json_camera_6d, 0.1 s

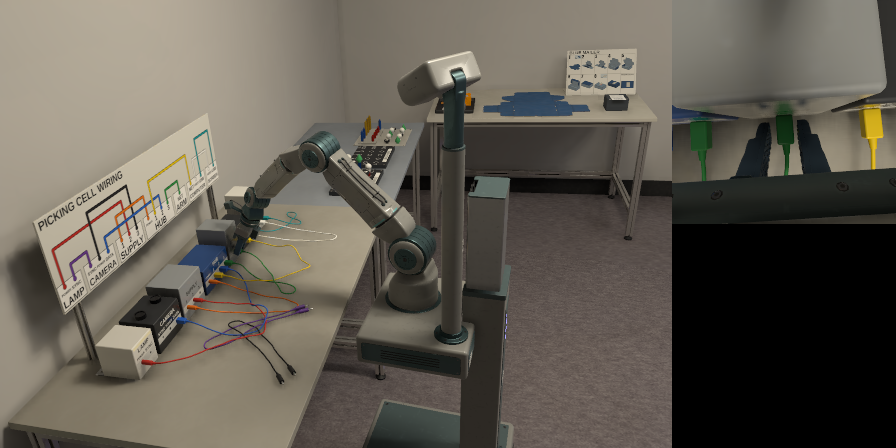R -337 88 2010, -36 78 51, 24 -45 86, 25. Base. Camera 980, -8 -90 -44
{"arm": {"position": [-0.337, 0.088, 2.010], "rotation": [-0.904, -0.427, 0.025, 0.239, -0.454, 0.858], "gripper": 0.025}, "base": [0.000, 0.000, 0.000]}

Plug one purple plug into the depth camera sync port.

{"arm": {"position": [-0.336, 0.086, 2.009], "rotation": [-0.904, -0.427, 0.025, 0.238, -0.454, 0.859], "gripper": 0.025}, "base": [0.000, 0.000, 0.000]}
